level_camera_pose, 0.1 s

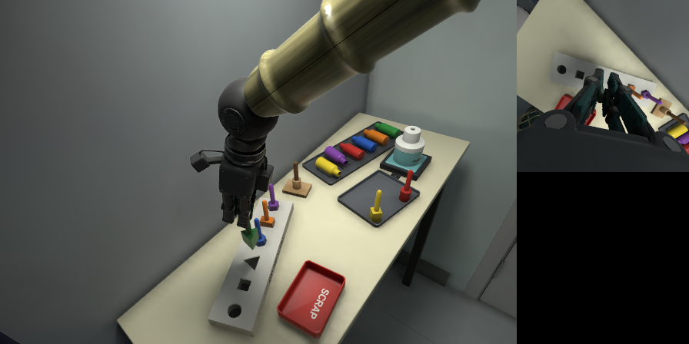R -93 424 402, -24 97 6, 29 1 96, 10. Camera 1397, -8 63 77, 99 13 0
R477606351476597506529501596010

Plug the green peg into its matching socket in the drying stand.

R476615350475597506524501597000
